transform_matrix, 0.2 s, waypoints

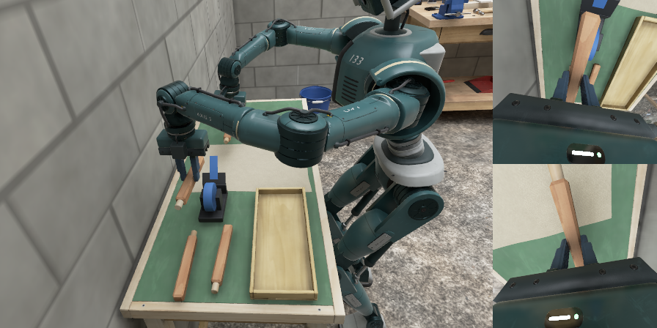R 502 -135 891, 9 1 -100, 100 -2 9, 23. L 546 284 973, 0 2 -100, -100 7 0, 23. Base. Camera 319 936 1467, 10 -81 -57, -99 -8 -7
right matrix: 0.015 0.996 0.088 0.502 1.000 -0.015 0.005 -0.135 0.006 0.088 -0.996 0.891; gripper: 0.023
left matrix: -0.074 -0.997 0.005 0.546 -0.997 0.074 0.018 0.284 -0.018 -0.003 -1.000 0.973; gripper: 0.023
base: 0.000 0.000 0.000

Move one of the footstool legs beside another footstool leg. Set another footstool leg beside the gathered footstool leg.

right matrix: 0.015 0.997 0.070 0.467 1.000 -0.016 0.007 -0.136 0.008 0.070 -0.998 0.898; gripper: 0.000
left matrix: -0.065 -0.998 -0.004 0.505 -0.998 0.065 0.018 0.255 -0.018 0.005 -1.000 0.982; gripper: 0.000
